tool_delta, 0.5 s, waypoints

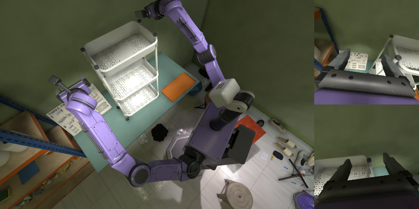R -74 444 767, -62 44 65, 73 0 69, 94. L -380 497 341, -60 41 69, 75 0 66, 94. Base. Camera 1259, -2 90 44, 100 2 0

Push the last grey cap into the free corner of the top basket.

done
